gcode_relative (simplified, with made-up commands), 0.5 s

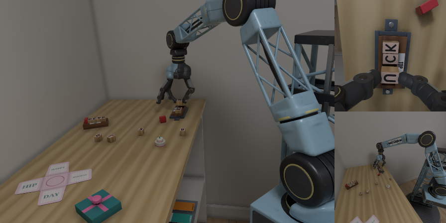R -63 -719 75, 3 -4 -100, 65 -76 5, 23, tips 0 -25 175, 30 95 176, 0 21 177, -30 94 176. Base. Camera 706 290 496, -53 -77 -35, -80 59 -9

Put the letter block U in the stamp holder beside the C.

G91 G1 X-0.7 Y-1.4 Z-16.8 A-0.1 B0.0 C0.1 S8.4
